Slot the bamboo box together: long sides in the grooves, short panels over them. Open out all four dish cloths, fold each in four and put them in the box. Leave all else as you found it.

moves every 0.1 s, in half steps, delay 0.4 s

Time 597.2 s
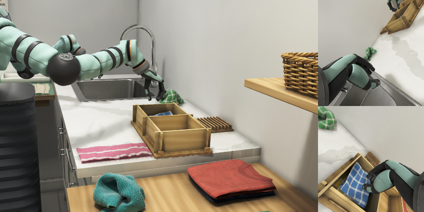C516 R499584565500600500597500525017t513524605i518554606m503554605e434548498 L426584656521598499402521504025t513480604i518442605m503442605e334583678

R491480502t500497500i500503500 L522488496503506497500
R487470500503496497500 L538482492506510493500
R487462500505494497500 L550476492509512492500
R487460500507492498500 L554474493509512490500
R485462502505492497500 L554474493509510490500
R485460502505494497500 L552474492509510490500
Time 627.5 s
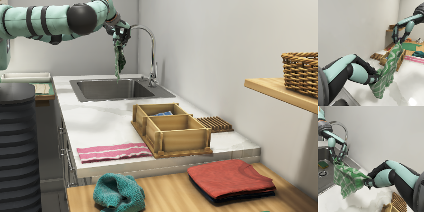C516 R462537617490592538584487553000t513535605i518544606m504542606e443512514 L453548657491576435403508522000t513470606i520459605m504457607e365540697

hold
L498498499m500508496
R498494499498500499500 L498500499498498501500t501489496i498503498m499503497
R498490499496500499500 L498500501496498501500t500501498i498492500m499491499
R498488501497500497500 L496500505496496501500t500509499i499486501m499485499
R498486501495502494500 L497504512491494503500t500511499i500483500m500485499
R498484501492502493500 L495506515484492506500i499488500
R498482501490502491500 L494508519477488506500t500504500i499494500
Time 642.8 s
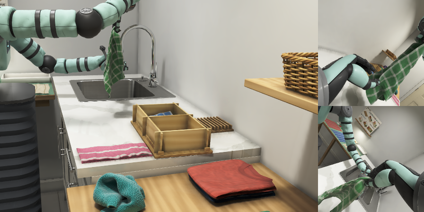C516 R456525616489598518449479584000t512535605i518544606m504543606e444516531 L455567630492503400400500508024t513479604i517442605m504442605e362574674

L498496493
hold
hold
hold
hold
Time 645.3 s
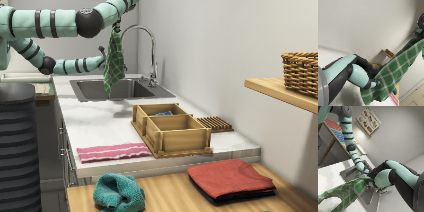C516 R456525616489598518449479584000t512535605i518544606m504543606e444516531 L455567626492503400400500508024t513479604i517442605m504442605e362575673

hold
hold
hold
hold
hold
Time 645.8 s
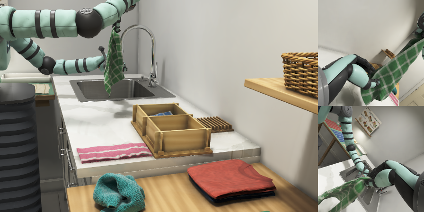C516 R456525616489598518449479584000t512535605i518544606m504543606e444516531 L455567626492503400400500508024t513479604i517442605m504442605e362575673

hold
hold
hold
hold
hold
hold
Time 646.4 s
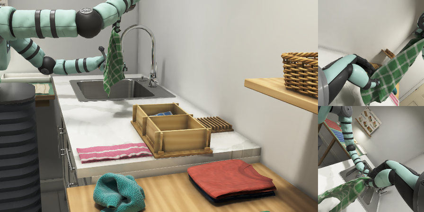C516 R456525616489598518449479584000t512535605i518544606m504543606e444516531 L455567626492503400400500508024t513479604i517442605m504442605e362575673

hold
hold
hold
hold
hold
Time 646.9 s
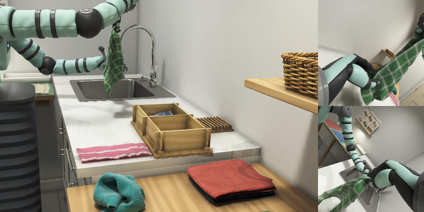C516 R456525616489598518449479584000t512535605i518544606m504543606e444516531 L455567626492503400400500508024t513479604i517442605m504442605e362575673

hold
hold
hold
hold
L499498496
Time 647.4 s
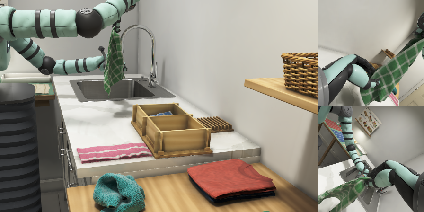C516 R456525616489598518449479584000t512535605i518544606m504543606e444516531 L455567626492503400400500508024t513479604i517442605m504442605e362575673

L500498494
L500498492
L498498491
hold
L499498498
hold
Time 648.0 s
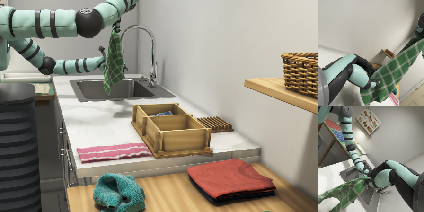C516 R456525616489598518449479584000t512535605i518544606m504543606e444516531 L455567625492502400400500508024t513479604i517442605m504442605e362575672

hold
Lt500498500i500502500m500502500
Lt500496500i500504500m500504500
Li500504500m500504500
Lt500496500i500505500m500505500
Lt500497500i500505500m500505500
Lt500497500i500505500m500505500
Lt500497500i500505500m500505500
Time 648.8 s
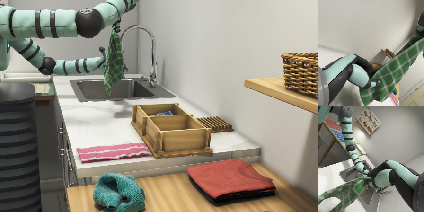C516 R456525616489598518449479584000t512535605i518544606m504543606e444516531 L455567624492503400400500508019t513476604i517445605m504445605e362575672

Lt499497500i500505500m500505500
Lt499496500i500505500m500505500
Lt500496500i500505500m500505500
Lt500496500i500504500m500504500
Lt500496500i500506498m500505500
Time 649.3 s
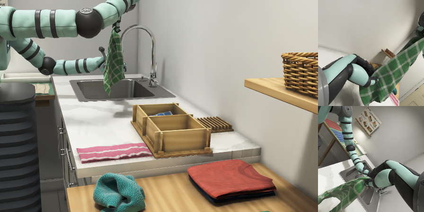C516 R456525616489598518449479584000t512535605i518544606m504543606e444516531 L455567624492503400400500508007t513472604i517452605m504452605e362575672

Lt500495500m500505500
Lt500496500i500504499m500503500
Lt501493498i499505498m500503498
Lt501487496i499509497m500505497
Lt501486495i499510496
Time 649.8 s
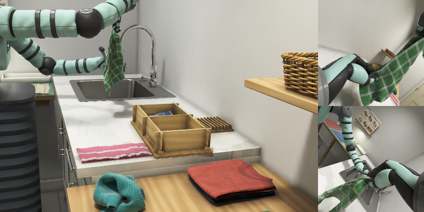C516 R456525616489598518449479584000t512535605i518544606m504543606e444516531 L455567624492503400400500508000t512469605i518457606m503458606e362575672

hold
hold
hold
hold
hold
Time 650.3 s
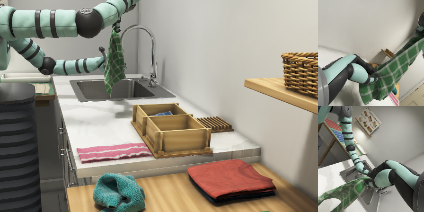C516 R456525616489598518449479584000t512535605i518544606m504543606e444516531 L455567624492503400400500508000t512469605i518458606m503460606e362575672

hold
hold
hold
hold
hold
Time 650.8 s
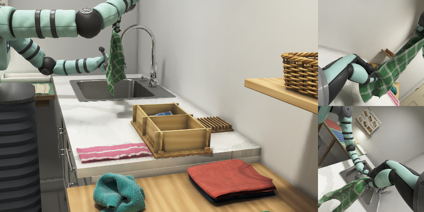C516 R456525616489598518449479584000t512535605i518544606m504543606e444516531 L455567624492503400400500508000t511468605i519458605m502460606e362575672

hold
hold
hold
hold
hold
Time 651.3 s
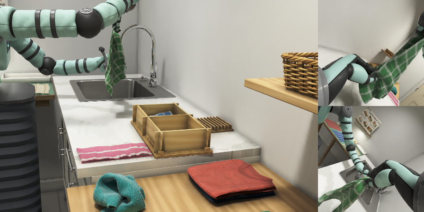C516 R456525616489598518449479584000t512535605i518544606m504543606e444516531 L455567624492503400400500508000t511468605i519458605m502460606e362575672

R501498496500506500500 L499494504506498500500
R508498494500512500500 L500492508512496501500
R512498493500518500500 L502490513516494501500
R515500492500524500500 L505490518521492500500
R515500492501526498500 L506488521523492500500
R517500492502528499500 L506486521525492501500
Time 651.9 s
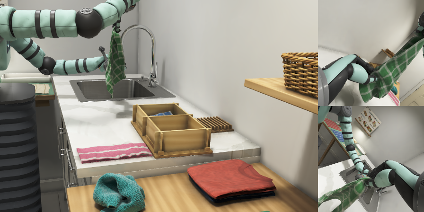C516 R457525616490598518452479585000t512535605i518544606m504543606e444516530 L455567625493506400400500507000t511468605i519458605m502460606e362574674

R517500492502528501500 L504486520525492501500
R517500492502526501500 L504486520523492499500
R517500492501526498500 L505488518523492499500
R515500492501526498500 L505486518525492501500
R515502492502526501500 L505486518525492501500
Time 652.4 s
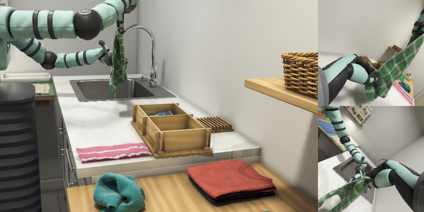C516 R462526614495598521474478594000t512535605i518544606m504543606e444517523 L458565630500526404400498500000t511468605i519458605m502460606e362567682

R516504494502528501500e498492479 L507482519523492500500
R516506494501528498500e499490483 L507482519523492500500
R516504494501526498500 L506482516525492501500
R516504494500526500500 L506484516525492501500
R514506494500526500500 L506484516523492500500
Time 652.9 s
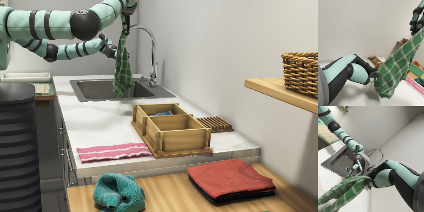C516 R468527612500597523498477597000t512535605i518544606m504543606e444516517 L460563636507547412400500492000t511468605i519459605m502460606e363558689

R516506494502526499500 L506484516523492499500
R516506494501526498500 L508482517525492499500
R514506496500528500500 L506482514525492501500
R513506498502528501500 L507480512525492501500
R515506498502526499500 L507480512525492501500
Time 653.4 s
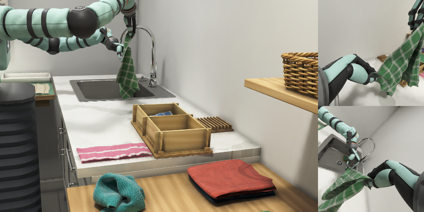C516 R473529611506597522523477595000t512535605i518544606m504543606e443515513 L463560642514566426401502484000t511468605i519459605m502460606e365549693

R515508498501526498500 L509478513523492500500m501504498
R515508498500526500500 L509480513523492500500
R515510498500526500500 L506480514525492501500
R515508498501528498500 L507480512525492501500
R513508498501528498500 L507480511523492499500
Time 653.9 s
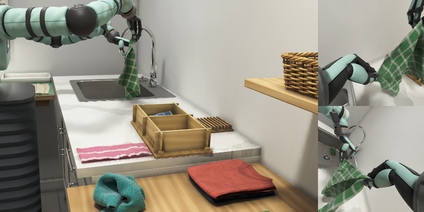C516 R478532611512597521547476585000t512535605i518544606m504542606e443513513 L466556647518581445403507477000t511468605i519459605m502460606e369541694

R513510500500526500500 L507480511523492499500
R514512502500526500500 L508478509525490501500
R514510502502526499500 L510478509525490501500
R514512502501526498500 L510478509525492501500
R513512504500528500500 L508478507525492501500
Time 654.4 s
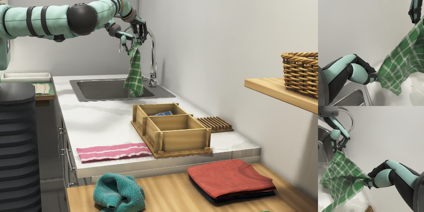C516 R483535610518597517567475570000t513535605i518544606m504542606e444512515 L469552651522591466405513472000t511468605i519459605m503460606e373534693

R512510503500528500500 L508478507523492500500
R512512503501526498500 L508478507523492500500
R514510502501526498500 L508478507523492499500
R510508501501520498500 L507482506519494499500
R506506500501514498500 L505488504515496500500
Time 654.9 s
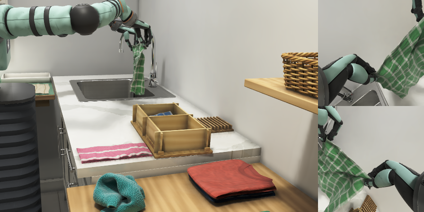C516 R488539611521597513583475550000t513535605i518544606m504542605e444513521 L472547655524597490407519468000t511468605i519459605m503460605e379527690

R500502500500508500500 L502492501
hold
hold
hold
hold
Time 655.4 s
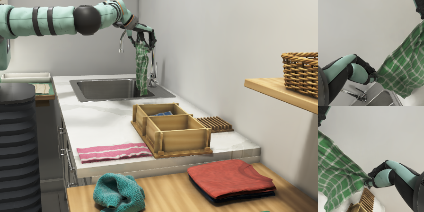C516 R491543612524597509590474534000t513535605i519544606m504542605e444513526 L475543657524597508409525467000t511468605i519459605m503460605e382524687

hold
R498498499
hold
hold
hold
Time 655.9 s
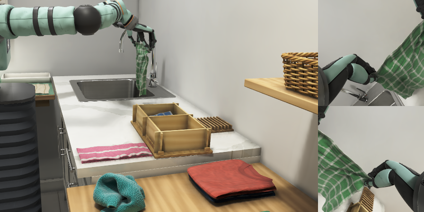C516 R491543612524597509591474533000t513535605i519544606m504542605e444513526 L475543657524597508409525467000t511468605i519459605m503460605e382524687

hold
hold
R502506501 L502506501
R507516504 L507518504
R515530506 L513530506
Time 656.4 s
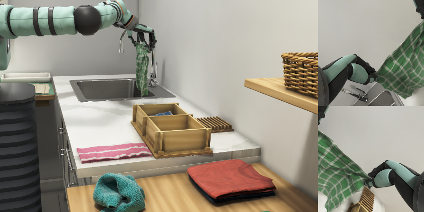C516 R491543612524597509591474533000t513535605i519544606m504542605e444513527 L475543657524597508409525467000t511468605i519459605m503460605e382524687

R521538508 L519538508
R520540510 L521542508
R516540509 L518542509
R507538504 L507538504
R496536499 L494534498
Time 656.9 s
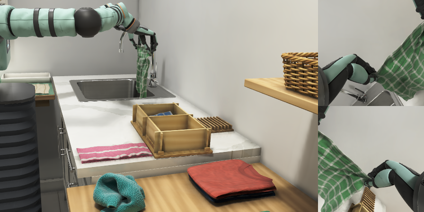C516 R494548613524597509591474533000t513535605i519544606m504542605e444517529 L477548659524597508409525467000t511468605i519459605m503460605e383527685

R481532492e500516494 L479532492
R469528487e501510484 L470528487
R465526483 L467528486
R465528485 L465528485
R465530485 L465530485
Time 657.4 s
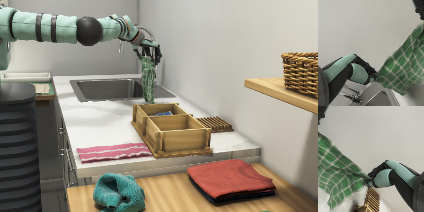C516 R497560615524597509591474533000t513535605i519544606m504542605e444523530 L480560660524597508409525467000t511468605i519459605m503460605e382533685

R465534485 L462534487e483516509
R462536487 L461534484
R460534486 L461534484
R461536484 L461536484
R461536484 L461534484
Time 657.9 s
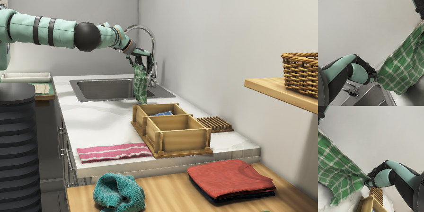C516 R488569611525597509591474533000t513535605i519544606m504542605e444528524 L471569656524597508409526467000t511468605i519459605m503460605e377539688

R461534484 L461534484
R459534484502500499500 L461534484502500499500
R459534484504500495500e493526488 L459534484504500495500
R459532484502500492500e493526489 L458534481502500492500
R457532483502500494500e492530491 L459532484502500494500
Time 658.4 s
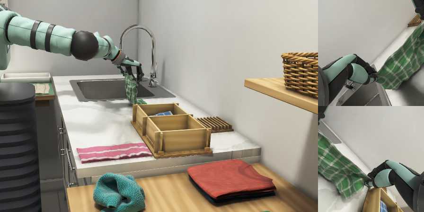C516 R477580607524597509591474533000t513535605i519544606m504542605e442535520 L460580652524597508409526467000t511468605i519459605m503460605e370546690

R457534483502500494500e490534491 L459532484502500494500e477526500
R459532484502500492500e488534490 L457534483504498493500e477526500
R459532484502500492500e486534492 L459532484504498493500
R457534483502500492500e486536492 L459534482502500494500
R457534483504500493500 L457532483502500492500
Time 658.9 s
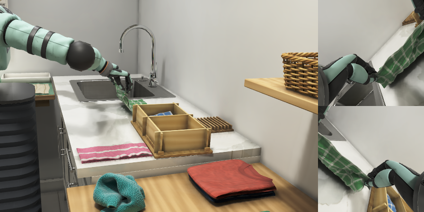C516 R466589603529595511589469533000t513535605i519544606m504542605e440543517 L449590648529595510411531467000t511468605i519459605m503460605e363555691

R459534484504500495500 L457534483502500492500
R459532484502500494500 L459532484504500495500
R461528484502500494500 L461528484504500495500
R465524485501500496500e484524497 L465524485
R466518488e488518499 L467518486501500498500
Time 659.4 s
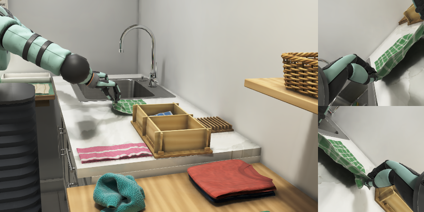C516 R455599599536592514587461532000t513535605i518544606m504542605e435553514 L438599644536592513414538467000t511468605i519459605m503460605e355563690

R468512488e488518497 L469512487
R470512487e487520496 L470512487
R472512488e487518496 L472512488
R476508491e488514497 L476508491
R481504492e492510498 L481504492
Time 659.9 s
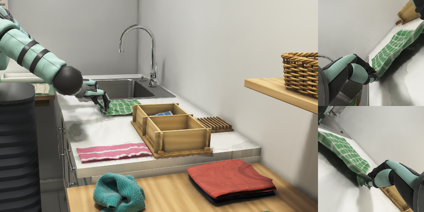C516 R445607596539591515585458532000t513535605i518544606m504542605e431561512 L428607641539591514415542468000t511468605i519459605m503460605e349569689

R491502495e496506499 L491502495
Re499502502
hold
R498496499 L498496499
Li498508497
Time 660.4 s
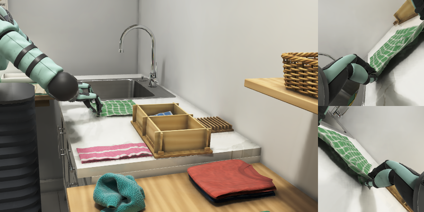C516 R439609594539591515585458532000t513535605i518544606m504542605e428564511 L422609638539591514415542468000t511468605i519459605m503460605e345571688

Rt500506497i499496498m500501499 Lt502493497i499502499m501498499
Rt500494499i499506500m500510500 Lt501503499i500489501m500488500
Rt500486499i499514500m500515500 Lt501510499i500483501m500484500
Rt500485499i500514499m500514500 Lt501512500i500483500m500487500
Rt500489500 Li500490499m500491500
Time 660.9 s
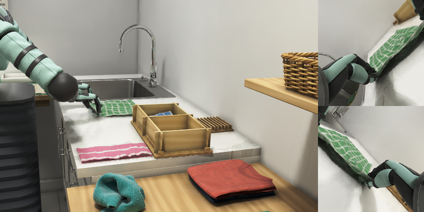C516 R439609594539591515585458532000t513535605i518544606m504542605e428564511 L422610638539591514415542468000t511469605i518459605m503460605e345571688

Rt500496500i500504500 Lt500504500
hold
hold
hold
R497496497 L496496499
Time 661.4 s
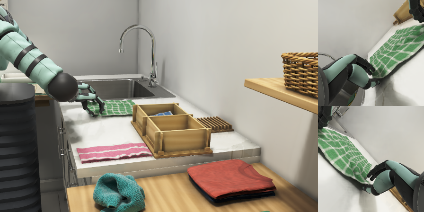C516 R439609594539591515585458532025t513520604i518558605m504558605e428564511 L422610638539591514415542468024t513480604i518442605m503443605e345571688

R495496496 L494494498
R495494496 L494494498
R491488495 L491490495
R489484495 L489484495
R489482495 L488482497
R491480495 L490482497499500502500e501492504
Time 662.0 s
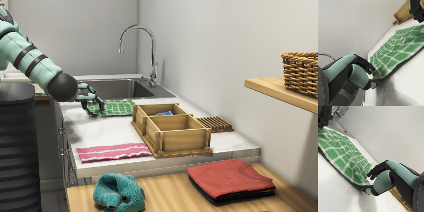C516 R438609593539591515585458531026t513520604i518559606m504559605e428565511 L422609638539591514415542468026t512480604i518441605m503442605e345571688

R496476499498502506500 L496476499498500506500e507490506
R502474501495502511500 L502472501497500510500e511490505
R508472502494500513500 L508472502494500513500
R517470507495500515500 L517470507494500515500
R530474513493500517500e526464512 L530474511494502519500
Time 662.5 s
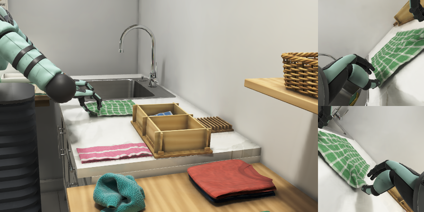C516 R436604592537592514586460531026t513520604i518559606m504559605e428565510 L419604638538592513414540468026t512480604i518441605m503442605e345570689

R541478516492500521500e530456517 L544478515494502521500
R548480520491502522500e527456516 L549480517491502522500
R548480520492502521500e522460519 L550480515489502522500
R539482518495502517500 L540482512493500517500
R526486512497500512500 L527486508495500511500
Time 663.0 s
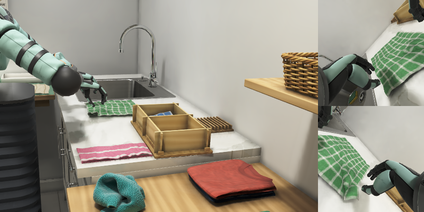C516 R443598595522597508591476533026t513520604i518559606m504559605e433557512 L426598640522597508409523467026t512480604i518441605m503442605e352565690

R511490505498500506500 L512490503
hold
L498496499500500500500
hold
hold
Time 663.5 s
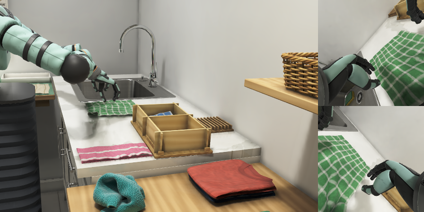C516 R452595599508600503594491533026t513520604i518559606m504559605e437550515 L435595642508600502406508467026t512480604i518441605m503442605e360559690

R501504502499500502500t500497500i500502500m500503500 L503504503499502502500t500503500i500497500m500497500
R504510507499502504500t500492500i500507500m500508500 L510512507499504504500t500508500i500492500m500492500
R507518512498502506500i500507500 L517518511499504504500
R508524517498502506500 L523522515498506506500
R507526519498504506500 L523526515498508508500
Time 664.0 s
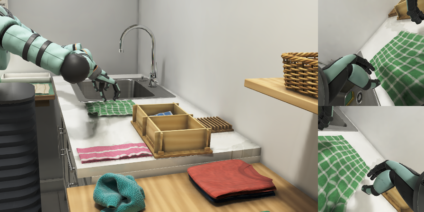C516 R452596599507600503594492533027t513520604i518559606m504559605e437550516 L436596643507600501406507467027t512480604i518441605m503441605e360559690

R508526515498504506500 L521526514498506506500
R503526509499502504500 L514526510499504504500
R501526504499500502500 L507526504
R499524502 L502524501
R498522499 L499522498
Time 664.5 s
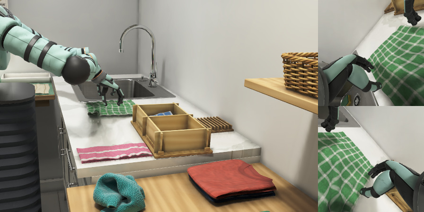C516 R454603603501600501595498530041t513513604i518566606m504567605e436553521 L442603647501600500404501473041t512488604i518433605m503434605e362558689

R496518499 L497518497
R499512498 L498514499
R499508498 L498508499
R498504499 L498504499
R498500499
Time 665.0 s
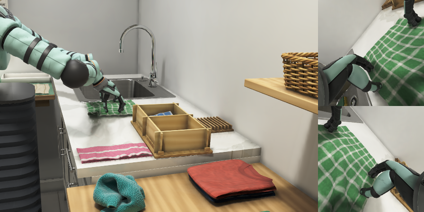C516 R455610604501600500595499530042t513512604i518566606m504567605e435556523 L443610647500600499404500474042t512488604i518433605m503434605e362561688

hold
hold
Rt500499500
R500500500 L500502500m501499500
Lm501499501
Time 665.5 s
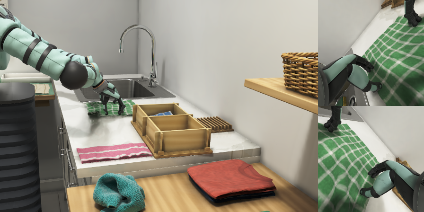C516 R455612604500600500595499530042t513512604i518566606m504567605e434557523 L443612647501600499404500474042t512488604i518433605m503434605e361561688

L500502500t501500500
hold
Rm499500501
Lt500499501m500498501
hold
Rt500503500i500497499m500497500 Lt500497500i500503500m500502501
Rt500505500i500495500m500495500 Lt500495500i500505500m500505500
Ri500495500m500495500
Rt500504500i500496500m500495500 L499504498t500495500i500505500m500505500
Rt500504500i500495500m500495500 Lt500495500i500505500m500505500
Rt500504500i500495500m500495500 Lt501495500i500505500m500505500
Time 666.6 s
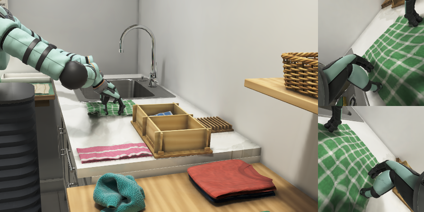C516 R455612604501600500595499530038t512514604i518564605m503564605e434557523 L443611648501600499404500473039t513488605i518436605m504436605e362561687

Rt500504500i500495500m500495500 Lt501494500i500505500m500505500
Rt500504500i500495500m500495500 Lt501494499i500505500m500505500
Rt500505500i500495500m500495500 Lt501494499i500505500m500505500
Rt500505500i500495500m500495500 Lt501494500i500505500m500505500
Rt500505500i500495500m500495500 Lt500495500i500505500m499504500
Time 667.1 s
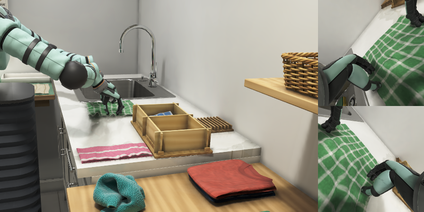C516 R455612604501600500595499530026t512518604i518556605m503556605e434557523 L443611647500600499404500474029t512485605i518443605m504444605e362561687

Rt500505500i500495500m500495500 Lt500495500i500505500m499504500
Rt500505500i500495500m500495500 Lt500494500i500505500m500504500
Rt500505500i500494500m500495500 Lt500494500i500505500m500504500
Rt500506500i500494500m500495500 Lt500494500i500505500m500504500
Rt501506500i500494499m500494500 Lt500494500i500506500m500504501
